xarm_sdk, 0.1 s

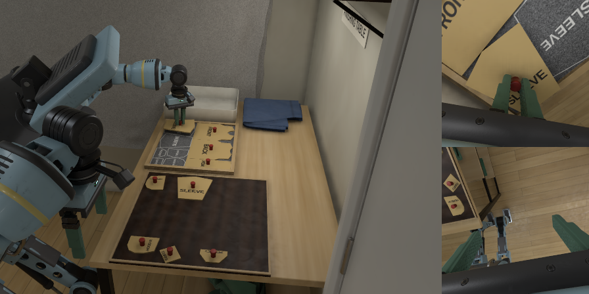R 372 -304 296, 0 0 -100, 0 -100 0, 110. L 387 652 46, 0 0 -100, -87 -49 0, 16. Base. Camera 635 -852 809, -4 86 -50, 100 6 3
right.set_servo_cartesian([371.7, -303.7, 296.2, -180.0, 0.0, -0.1])
right.set_gripper_position(850)
left.set_servo_cartesian([386.9, 651.6, 46.3, 180.0, -0.2, -60.7])
left.set_gripper_position(120)
base.move(0.0, 0.0, 0.0)

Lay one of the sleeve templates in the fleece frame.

right.set_servo_cartesian([371.4, -303.5, 296.3, -180.0, 0.0, -0.1])
left.set_servo_cartesian([387.8, 651.1, 40.3, 180.0, -0.2, -60.7])
left.set_gripper_position(4)
base.move(-0.1, 0.1, 0.0)
